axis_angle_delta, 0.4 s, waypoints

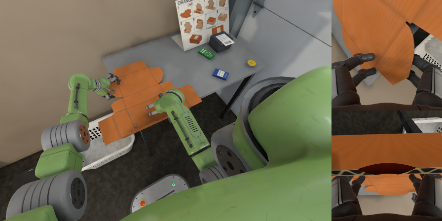R 489 -206 826, 51 0 -86, 2 100 1, 112, tips 18 -64 146, 18 64 147, -18 64 147, -18 -63 147. L 735 -36 818, 35 -52 -77, -39 67 -63, 47, tips 18 32 131, 18 -31 130, -18 -31 131, -18 31 130. Base. Camera 88 -31 1518, 45 -24 -86, -47 -88 0

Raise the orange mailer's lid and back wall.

right position: -0.2 0.0 -1.7; rotation: -0.66 0.71 -0.24 0.7; gripper: 10.9; thumb: 0.2 0.2 0.2; index: 0.0 -0.1 0.1; middle: 0.0 0.0 0.0; ring: 0.0 0.0 0.0
left position: -1.5 -1.4 3.3; rotation: -0.47 -0.77 -0.44 16.5; gripper: 4.6; thumb: 0.0 0.0 0.0; index: 0.0 0.0 0.0; middle: 0.0 0.1 0.0
base: 0.0 0.0 0.0
